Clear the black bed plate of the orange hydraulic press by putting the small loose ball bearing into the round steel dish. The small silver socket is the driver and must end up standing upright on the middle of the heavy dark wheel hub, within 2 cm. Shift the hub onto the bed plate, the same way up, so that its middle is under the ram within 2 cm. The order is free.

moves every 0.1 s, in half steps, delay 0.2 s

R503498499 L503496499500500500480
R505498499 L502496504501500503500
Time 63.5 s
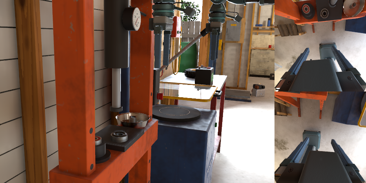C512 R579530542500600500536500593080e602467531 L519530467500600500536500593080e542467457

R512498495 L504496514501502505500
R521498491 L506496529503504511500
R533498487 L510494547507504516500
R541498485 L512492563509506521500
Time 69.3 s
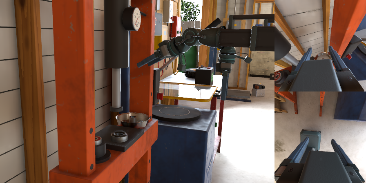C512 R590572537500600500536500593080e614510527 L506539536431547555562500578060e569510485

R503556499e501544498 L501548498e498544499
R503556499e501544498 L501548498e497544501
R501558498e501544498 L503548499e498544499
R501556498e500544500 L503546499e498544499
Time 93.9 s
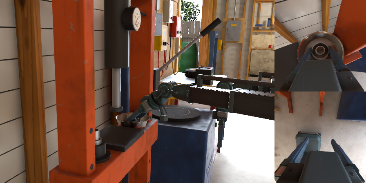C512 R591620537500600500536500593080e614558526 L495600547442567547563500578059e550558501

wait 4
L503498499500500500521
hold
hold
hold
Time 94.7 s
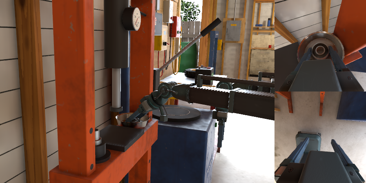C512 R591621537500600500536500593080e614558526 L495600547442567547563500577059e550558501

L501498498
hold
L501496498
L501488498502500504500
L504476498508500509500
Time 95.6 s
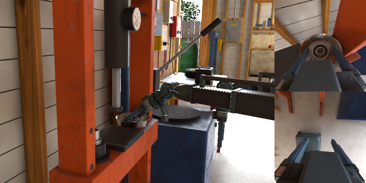C512 R591621537500600500536500593080e614558526 L495594546437558551563500578080e555558497

L498478443507488508500
L498490425502482504500
L496494412500478500500
L494498406500476500500
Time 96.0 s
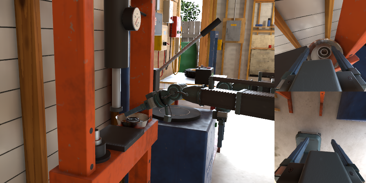C512 R591621537500600500536500593080e614558526 L495588538429548551558500582080e560558489

L494498406500476500500
L494498406498476499500
L494500404498476499500
L493500408498478499500
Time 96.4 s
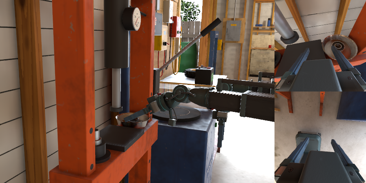C512 R591621537500600500536500593080e614558526 L494588518421549538543500590080e564558478

L490502406499476497500
L487504407499476497500
L483506409498476496500
L477508412499476495500
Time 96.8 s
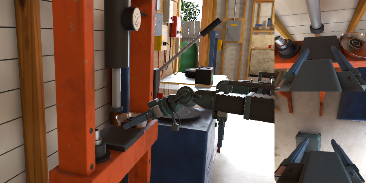C512 R591621537500600500536500593080e614558526 L491589498417550524527500596080e565558469

L472512417500476493500
L468514419499476490500
L470514425498478492500
L472512433500482493500
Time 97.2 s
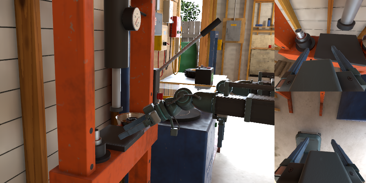C512 R591621537500600500536500593080e614558526 L486592480417554509510500599080e559558462

L482508452501486494500
L490504473499492497500
L495500488498496499500
L500498496
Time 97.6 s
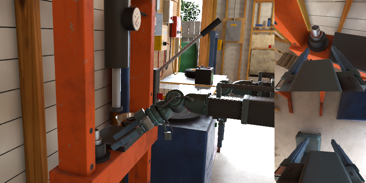C512 R591621537500600500536500593080e614558526 L480595468419559499498499600080e554558458

hold
hold
hold
L491502499501500498500
L476508498501500494500
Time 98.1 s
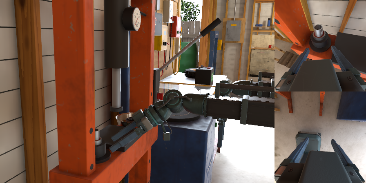C512 R591621537500600500536500593080e614558526 L480595467419559498497500600080e553558458

L455514497499500490500
L444518497500500488500
L444514497502500489500
L453508498501500494500
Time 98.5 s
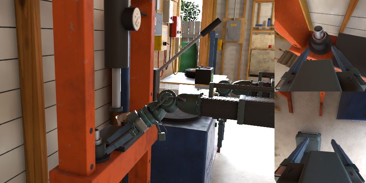C512 R591621537500600500536500593080e614558526 L473598467423563497497500600080e543558458

L464502498
L473500498
L487498499500500500500
hold
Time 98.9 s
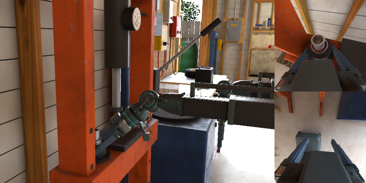C512 R591621537500600500536500593080e614558526 L463600466425567498497500600080e533558458

hold
hold
L501496498500500500500
L501496498500500500460
L501496498500500500460
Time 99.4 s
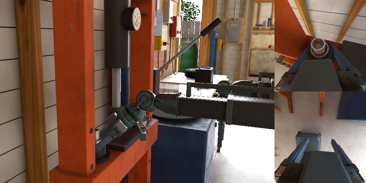C512 R591621537500600500536500593080e614558526 L462600466426567498497500600080e532558459

L503496499500500500460
hold
L503498499500500500460
L503498499500500500490
L503498499500500500490
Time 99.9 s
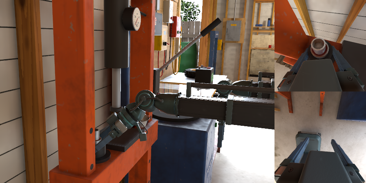C512 R591621537500600500536500593080e614558526 L462600466426567498497500600074e532558458

L503498499500500500490
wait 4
R501492498 L503492499
R501480498e500482500 L503480499e499482502
R503466499e500470500 L503464499e499470502
R504460500e500464500 L503456499e499464502
R504470500e499474502 L506458501e506474501
hold
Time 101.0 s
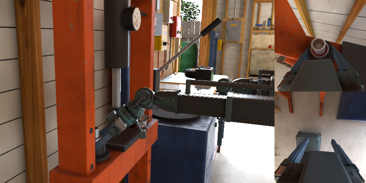C512 R590616537500600500536500593080e614552526 L461596466426567498497500600074e532552458

hold
hold
hold
hold
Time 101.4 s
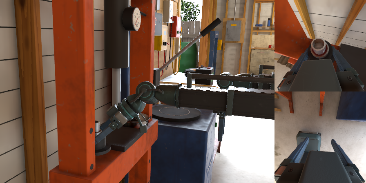C512 R591614537500600500536500593080e614551526 L462593466425567498497500600074e532551459

L509492505
L511492513500502500500
L518490529500504500500
L524490542500506500500
L531490555500510500500
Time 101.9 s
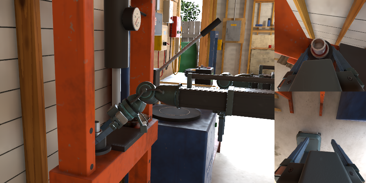C512 R591614537500600500536500593080e614551526 L463593468425567498498500600074e534551460

L532492560500510500500
L533492566500510500500
L533492566500510500500
L531492558500510500500
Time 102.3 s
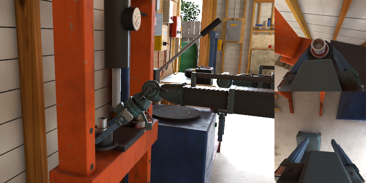C512 R591614537500600500536500593080e614551526 L468593480425566503504500600074e539551469

L527492548500508500500
L519492532500506500500
L514492520
hold
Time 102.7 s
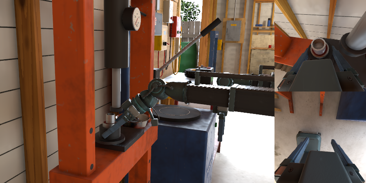C512 R591614537500600500536500593080e614551526 L473593492426566508511500599074e543551475

L506492501
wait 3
R503498499 L503494499
R503502499 L503496499
R501504498 L504498498e496508500
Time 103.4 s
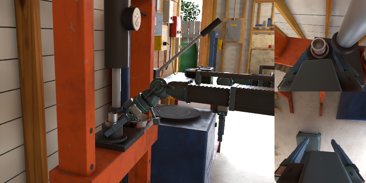C512 R591614537500600500536500593080e614551526 L474593494426566509512500599074e543551476

R501506498e497510501 L505500499e504510498
R501510498e497512501 L505502499e498512499
Re497510501 Le497510501
R503500499
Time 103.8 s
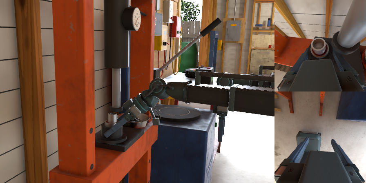C512 R590615537500600500536500593080e614553526 L474594494426567509512500599074e543553476

L504494500
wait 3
L504496498
R503502499 L504498498
hold
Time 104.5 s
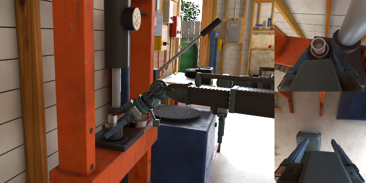C512 R590616537500600500536500593080e614553526 L474595494426566509512500599074e543553476

R501496498 L504490500500500500500
hold
L503490499
R503498499
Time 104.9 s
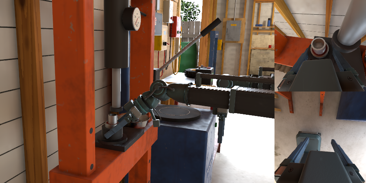C512 R590616537500600500536500593080e614553526 L474595494426566509512500599074e543553476

hold
L506490501
L507492504
L507492511500502500500
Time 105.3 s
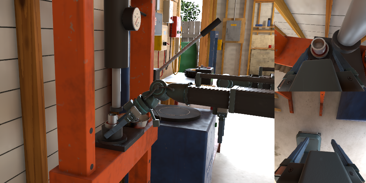C512 R590616537500600500536500593080e614553526 L474595494425566509512500599074e543553476

L509492521500504500500
L511492529500504500500
L514492536500504500500
L514492536500506500500
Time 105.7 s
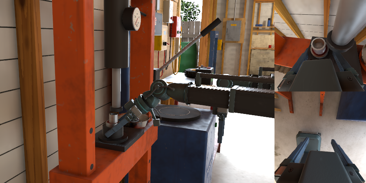C512 R590616537500600500536500593080e614553526 L475595498426566510514500599074e544553479

L511492532500506500500
L511492525500504500500
L509492517
L507492508500502500500
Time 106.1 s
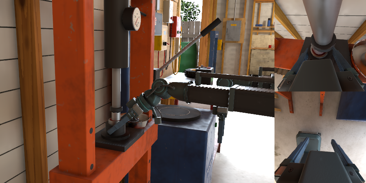C512 R590616537500600500536500593080e614553526 L477595505426566513517500599074e545553483

hold
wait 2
L503498499500500500510
hold
hold
